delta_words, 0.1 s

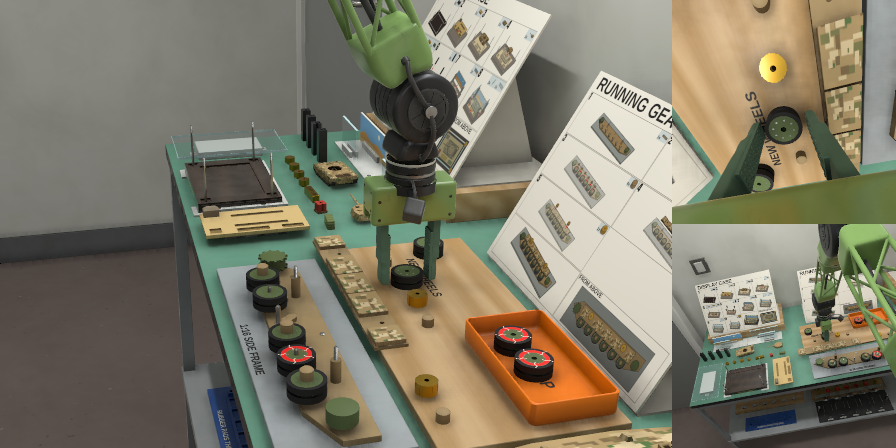R 96 560 1151, 0 100 0, -97 0 -25, 53. Base. Camera 580, 0 39 92, 100 0 0

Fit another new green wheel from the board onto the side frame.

R right 0 close 40 B500500500
